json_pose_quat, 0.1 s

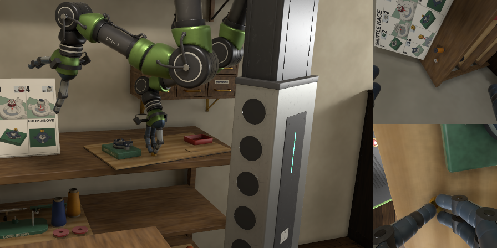R 422 -145 37, 0 0 -100, 94 -34 0, 0, tips 0 -7 144, 12 10 146, -12 9 146. L 451 300 310, 77 0 -64, -64 0 -77, 126, tips 0 75 145, 12 -74 147, -12 -74 147. Base. Camera -605 1053 512, 58 -78 -23, -80 -60 5
{"right": {"position": [0.422, -0.145, 0.037], "rotation": [0.001, -0.820, -0.573, -0.001], "gripper": 0.000, "thumb": [0.000, -0.007, 0.144], "index": [0.012, 0.010, 0.146], "middle": [-0.012, 0.009, 0.146]}, "left": {"position": [0.451, 0.300, 0.310], "rotation": [0.298, -0.641, 0.641, -0.299], "gripper": 0.126, "thumb": [0.000, 0.075, 0.145], "index": [0.012, -0.074, 0.147], "middle": [-0.012, -0.074, 0.147]}, "base": [0.000, 0.000, 0.000]}

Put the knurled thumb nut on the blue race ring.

{"right": {"position": [0.423, -0.145, 0.043], "thumb": [0.000, 0.002, 0.140], "index": [0.012, 0.003, 0.143], "middle": [-0.012, 0.001, 0.143]}}
